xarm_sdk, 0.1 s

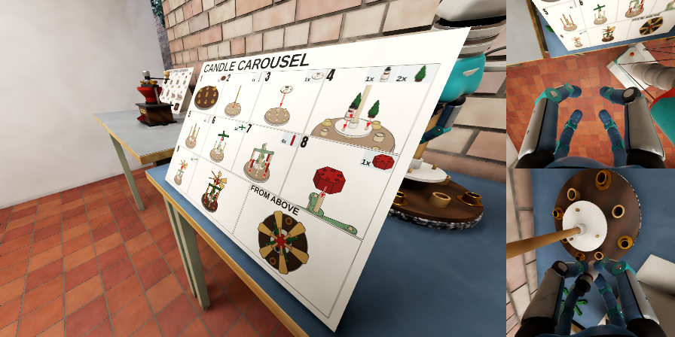R 500 -212 922, 35 -12 -93, -39 88 -26, 17, tips 0 -14 123, 15 0 123, 0 16 123, -15 0 123. L 327 251 1096, 17 0 -99, 0 -100 0, 40, tips 0 27 123, 27 0 123, 0 -27 123, -27 0 123. Base. Head 8 27. Camera 168 13 1004, 88 13 -46, 14 -99 0
right.set_servo_cartesian([500.0, -211.8, 922.0, -164.1, 15.4, -152.0])
right.set_gripper_position(111)
right.move_thumb(0.0, -14.3, 123.4)
right.move_index(15.0, 0.0, 122.9)
right.move_middle(0.0, 15.6, 123.4)
right.move_ring(-15.2, 0.0, 123.1)
left.set_servo_cartesian([327.1, 251.4, 1096.5, 180.0, -9.8, -0.1])
left.set_gripper_position(271)
left.move_thumb(0.0, 26.7, 123.1)
left.move_index(26.9, 0.0, 123.1)
left.move_middle(0.0, -26.9, 123.1)
left.move_ring(-26.9, 0.0, 123.1)
base.move(0.0, 0.0, 0.0)
head.move(8.2, 27.1)

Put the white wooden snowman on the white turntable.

right.set_servo_cartesian([499.8, -242.0, 898.4, -164.1, 15.3, -162.6])
right.set_gripper_position(13)
right.move_thumb(0.0, -1.9, 117.0)
right.move_index(-0.3, 0.0, 115.3)
right.move_middle(0.0, -2.1, 114.1)
right.move_ring(1.0, 0.0, 114.7)
left.set_servo_cartesian([327.3, 251.4, 1096.6, 180.0, -9.8, -0.1])
left.set_gripper_position(269)
left.move_thumb(0.0, 26.6, 123.6)
left.move_index(27.0, 0.0, 123.6)
left.move_middle(0.0, -27.0, 123.6)
left.move_ring(-27.0, 0.0, 123.6)
